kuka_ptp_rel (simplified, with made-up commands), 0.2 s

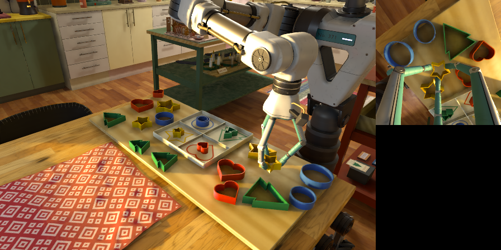R joints 113 16 -102 106 -81 78 -38, 428 73 64, 1 0 -100, 59 -81 0, 33, tips 0 -23 198, 22 12 199, -19 9 199. Torso joints 216. Base. Camera 946 400 503, -52 -70 -50, -81 59 1

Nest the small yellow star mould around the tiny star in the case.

PTP_REL {A1 1.50, A2 7.16, A3 -1.18, A4 2.94, A5 0.20, A6 0.46, A7 0.67}
GRIP(18.2)
